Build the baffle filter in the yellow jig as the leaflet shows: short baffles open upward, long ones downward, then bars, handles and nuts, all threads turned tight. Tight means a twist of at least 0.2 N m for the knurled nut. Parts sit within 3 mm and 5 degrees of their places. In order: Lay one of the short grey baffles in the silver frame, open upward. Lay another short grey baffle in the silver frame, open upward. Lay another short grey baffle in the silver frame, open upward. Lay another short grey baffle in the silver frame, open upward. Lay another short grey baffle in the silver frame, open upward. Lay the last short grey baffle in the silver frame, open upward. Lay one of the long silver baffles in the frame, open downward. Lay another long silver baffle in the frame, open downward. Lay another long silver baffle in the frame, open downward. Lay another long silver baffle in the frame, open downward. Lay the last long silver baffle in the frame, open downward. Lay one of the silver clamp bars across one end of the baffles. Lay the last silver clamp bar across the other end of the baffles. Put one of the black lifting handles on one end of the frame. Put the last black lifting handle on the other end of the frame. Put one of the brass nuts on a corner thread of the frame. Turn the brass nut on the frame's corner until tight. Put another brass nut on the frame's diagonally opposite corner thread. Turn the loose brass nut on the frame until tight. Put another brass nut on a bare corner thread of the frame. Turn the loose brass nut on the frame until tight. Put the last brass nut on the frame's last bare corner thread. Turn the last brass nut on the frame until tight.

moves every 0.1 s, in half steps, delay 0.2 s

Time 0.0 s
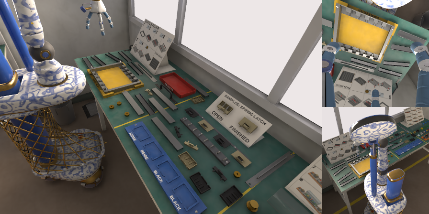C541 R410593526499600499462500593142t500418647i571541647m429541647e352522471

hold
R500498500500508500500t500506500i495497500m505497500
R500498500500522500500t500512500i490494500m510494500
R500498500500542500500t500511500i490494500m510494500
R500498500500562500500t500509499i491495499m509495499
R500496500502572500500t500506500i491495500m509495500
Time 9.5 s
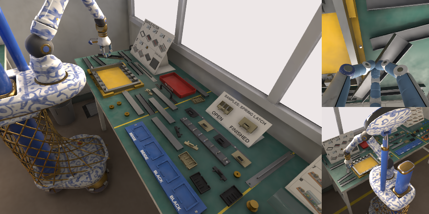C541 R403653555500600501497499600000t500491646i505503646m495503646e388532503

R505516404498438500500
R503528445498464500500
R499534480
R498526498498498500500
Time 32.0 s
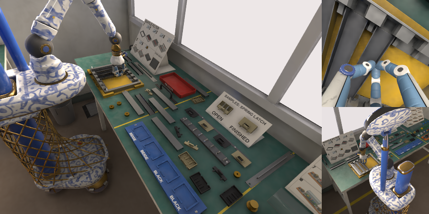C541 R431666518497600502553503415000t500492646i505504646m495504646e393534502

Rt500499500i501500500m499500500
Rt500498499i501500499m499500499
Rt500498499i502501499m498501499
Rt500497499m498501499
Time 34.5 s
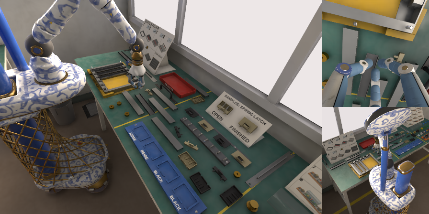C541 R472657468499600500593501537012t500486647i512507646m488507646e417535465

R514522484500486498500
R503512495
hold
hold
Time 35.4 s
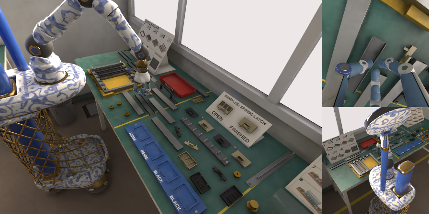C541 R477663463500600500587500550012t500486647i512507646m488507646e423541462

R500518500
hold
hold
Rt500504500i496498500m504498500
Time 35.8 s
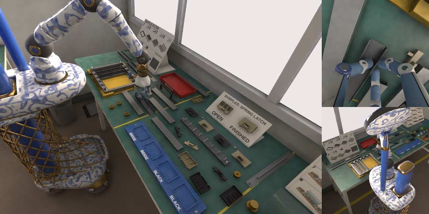C541 R477668463500600500587500550012t500486646i512507646m488507646e425543462

hold
R500502500t500505500i496498500m504497500
Rt500504500i496497500m505497500
Rt500499500i500499500m505497500
Ri501500500m505496499
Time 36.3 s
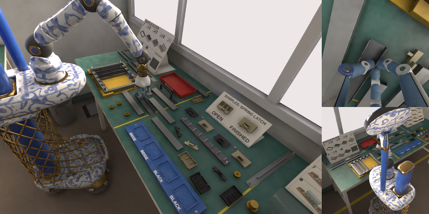C541 R477668464500600500587500550005t500490646i509506647m491506647e425543462

Rt500507496i491494494m508494494
Rt500515493i482489488m517489487
Rt500520489i476486482m522486481
Rt500518490
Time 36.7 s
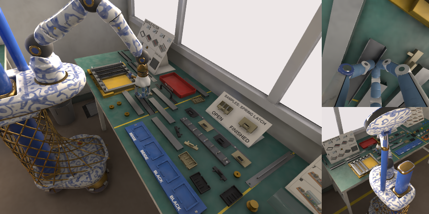C541 R477668464500600500587500550000t500492646i506504646m495504646e425543462

R500492500
R500476500
R500462500
R498452500
R490448512500512500500
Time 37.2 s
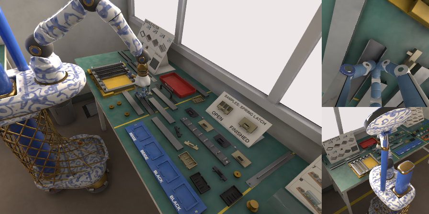C541 R477666464500600500587500550000t500492646i506504645m495504646e424542462

R473450535500534500500
R455462564500558500500
R439478587502578502500
R430490598502588502500
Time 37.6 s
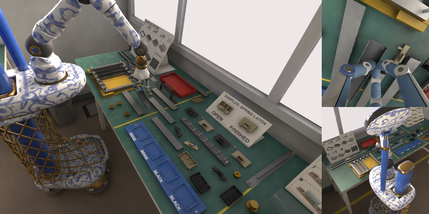C541 R475656467500600500592500540000t500492646i506504645m495504646e418535464

R426496599500592502500
R425500601500594502500
R425500601502596500500
R430504596502592500500
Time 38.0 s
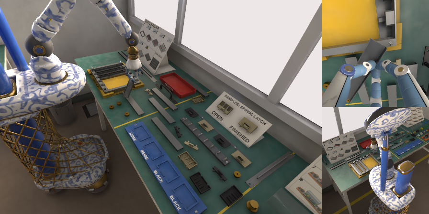C541 R459653488500600500596500472000t500492646i506504645m495504646e404529483

R435510589500584502500
R452520566500564502500
R473530535500534502500
R492530511
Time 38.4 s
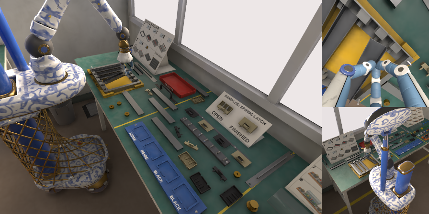C541 R444655508500600500561500421000t500492646i506504645m495504646e394530496

R498516502502502500500
hold
R500498498
hold
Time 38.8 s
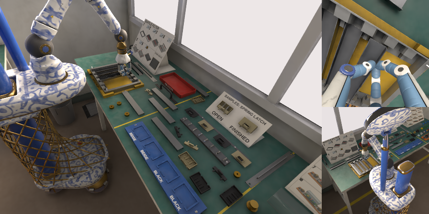C541 R442660511500600500553500415000t500492646i506504645m495504646e395532498

hold
R502502500501500506500
R502506500502500510500
R504510501501500508500
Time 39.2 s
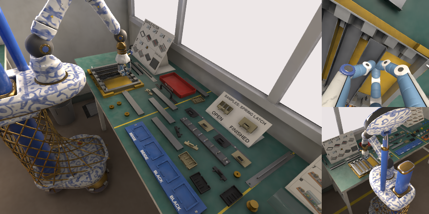C541 R442659510500600500553500415000t500492646i506504645m495504646e396532498

R500512502
R498514500
R500516498
R502516500
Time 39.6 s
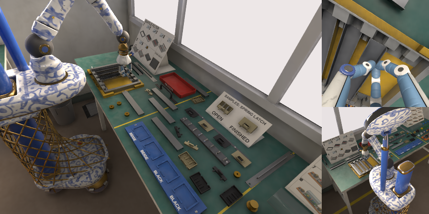C541 R442662511495600501553503415000t500492646i506504645m495504646e399534498

R500514500
R498512500
R500510500
R500506500
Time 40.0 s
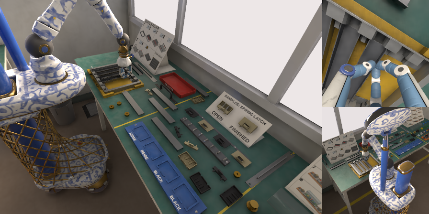C541 R443665511495600501553503415000t500492646i506504645m495504646e400535499

R500504500
hold
hold
Rt500513492i484490488m516490487
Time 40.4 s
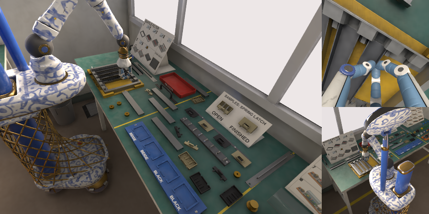C541 R442666511495600501553503415000t500492646i506504645m495504646e401536499

Rt500505498i494496497m506496497
Rt500499500i501500500m499500500
Rt500499500i501500500m499500500
Rt500498499i501500499m499500499
Rt500498499i502501499m498501499
Rt500496500i503501500m497501500
Rm497501500
R500498500t500497501
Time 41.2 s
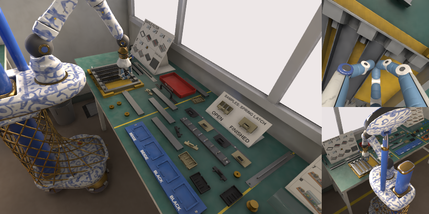C541 R442666511495600501553503415004t500489645i508506645m492506646e401536499

R500488500
R500474500
R500464498i501501500m498501500
R501460504500494500500i502501501
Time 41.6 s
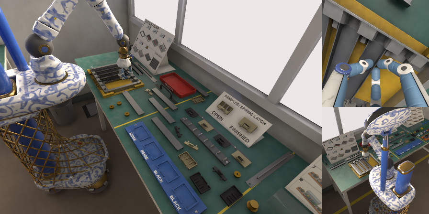C541 R442666511495600501553503415009t500486646i510506646m490507646e400536499

R508464527500474500500
R515470554498452500500
R520482578498430498500i501500500
R523492592499416496500
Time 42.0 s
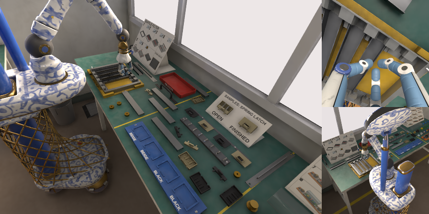C541 R443658513496600501559504419012t500486646i511507646m489508646e397532497

R525498597502410498500m499500501
R526498599502408498500
R526500599504408497500
R526502599504410497500t500500501
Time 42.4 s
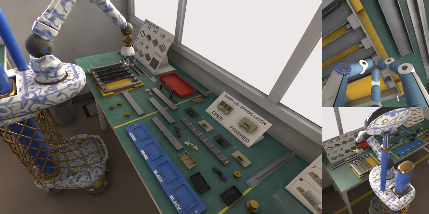C541 R448655531497600498593502464012t500486646i512507646m488508646e398537502

R525508591504418497500
R521516580504428497500
R515524556504448497500
R509528533504470499500
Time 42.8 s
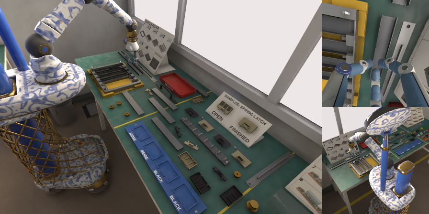C541 R454656553499600499594501535013t500486647i512507646m487508647e405550509

R504518514502488500500
hold
hold
R498500498502500500500
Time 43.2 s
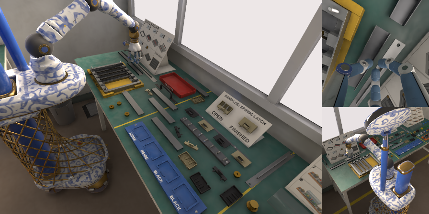C541 R456661559499600499585501553013t500486647i512507646m487508647e407555511

hold
hold
R500516502
R498534502
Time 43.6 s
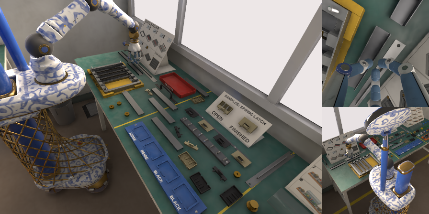C541 R455661559500600500585500553013t500486647i512507646m487508647e407554510

R498538500
R498530500
R500518500
hold
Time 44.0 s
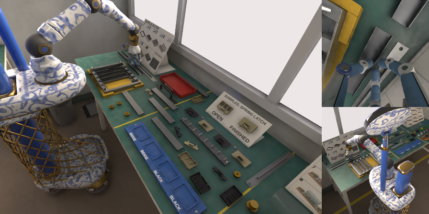C541 R455667560500600500585500553013t500486647i512507646m487508647e409558512

Rt500499500
hold
Rt500502500i498499500m503498499
Rt500504500i496498500m505497499
hold
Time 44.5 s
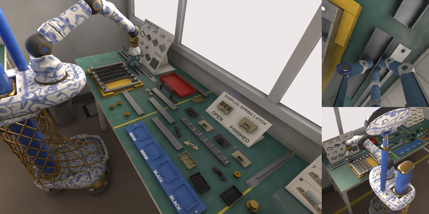C541 R455668560500600500585500553012t500486646i512507646m488508647e409559512

Rt500504500i496497500m504497500
R500502498t500504501i496497500m504497500
Rt500499501i500499500m504497500
Rt500501500i498498499m502498499
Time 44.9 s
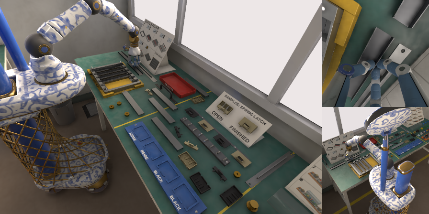C541 R455668560500600500585500553003t500491647i508506647m492506647e409558512

Rt500508495i489493493m510493493
Rt500515491i481488486m518488486
Rt500519488i477485482m522485482
R500498500
R500484500t500517490i479486484
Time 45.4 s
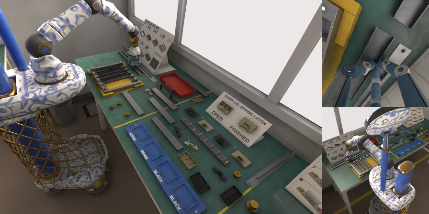C541 R455668560500600500585500553000t500492646i506505646m495505646e409559512

R500466500i479487483m521486483
R500452498
R499446494500502500500
R495446470498520500500
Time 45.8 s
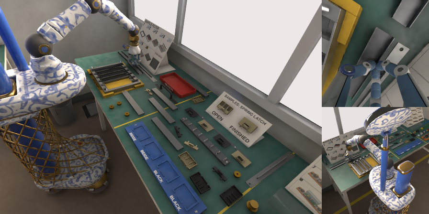C541 R455664560500600500585500553000t500492646i505504645m495504646e407555511

R488452437498544500500
R483468404500570500500
R479484380500586502500
R479496370500594502500
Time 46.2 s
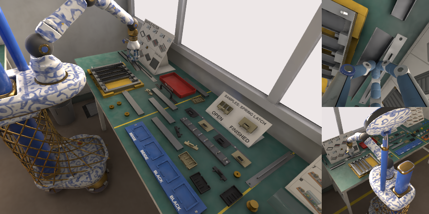C541 R453654551500600500594500533000t500492646i505504645m495504646e403543505

R479498368498596502500
R477500368498596500500e471460468
R477502368498594500500e477466471
R478510376498588502500e490476473
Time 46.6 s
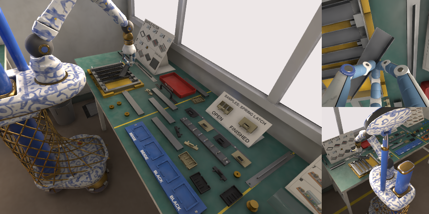C541 R449653524500600501594500467000t500492646i505504645m495504646e397531496

R483518391498578502500
R489530429498552500500
R494532464498526500500
R498522486
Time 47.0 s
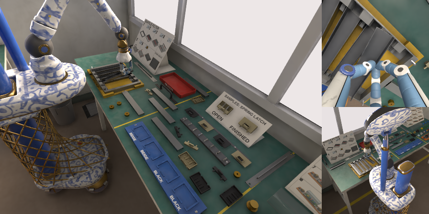C541 R445655502500600501563500422000t500492646i505504645m495504646e396528491

R499508496500502500500
R498500500500500500500
hold
hold
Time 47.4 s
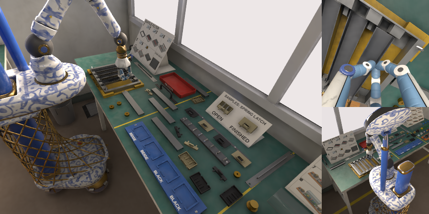C541 R444659497500600500553500415000t500492646i505504645m495504646e398529491

R500504502501500504500
R500508502503500508500
R502510502503500508500
R500510500
